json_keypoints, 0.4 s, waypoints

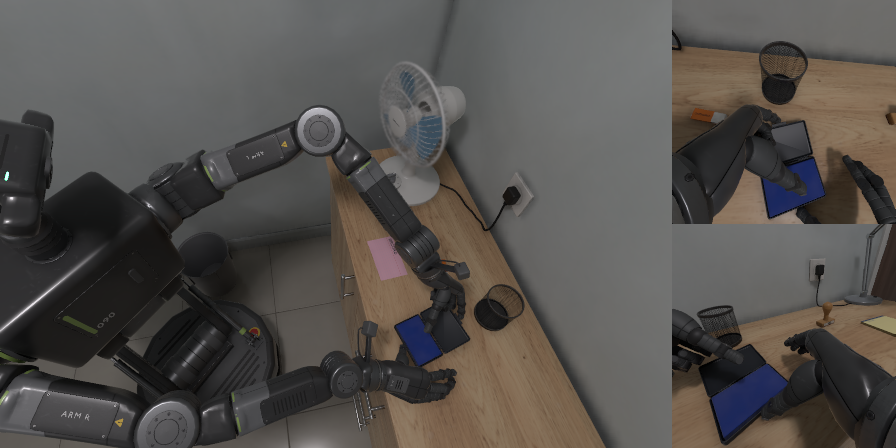R 654 288 30, 20 70 -69, 97 -2 26, 96, tips 15 -13 123, 21 106 124, 4 106 125, -13 107 122, -28 104 102. L 650 388 50, 35 -59 -73, -47 -78 41, 73, tips 15 12 123, 15 -107 123, 6 -44 75, -10 -40 66, -21 -39 60. Camera 585 24 845, -31 47 -83, 83 56 0
{"right": {"points": [630.3, 204.0, 111.9, 598.3, 289.2, 14.5, 710.3, 286.6, 44.6], "thumb": [14.7, -13.0, 122.7], "index": [21.1, 105.7, 124.2], "middle": [3.9, 106.3, 125.3], "ring": [-12.5, 106.7, 121.6], "little": [-28.2, 104.4, 102.2]}, "left": {"points": [608.5, 458.0, 138.1, 628.6, 351.2, 69.2, 672.1, 424.1, 31.5], "thumb": [15.1, 12.3, 123.0], "index": [15.3, -107.0, 123.0], "middle": [6.1, -44.0, 74.8], "ring": [-10.0, -39.8, 66.1], "little": [-21.5, -38.9, 60.2]}}

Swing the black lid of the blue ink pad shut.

{"right": {"points": [630.1, 204.0, 111.8, 598.4, 289.3, 14.4, 710.4, 286.6, 44.6], "thumb": [14.9, -12.0, 123.1], "ring": [-12.6, 106.7, 121.6]}, "left": {"points": [594.5, 435.8, 180.4, 614.8, 329.6, 111.2, 657.7, 401.1, 74.2], "thumb": [15.0, 11.9, 123.1], "index": [14.0, -103.5, 124.0], "middle": [6.6, -43.2, 75.0], "ring": [-10.0, -39.9, 66.1], "little": [-21.3, -38.9, 60.0]}}
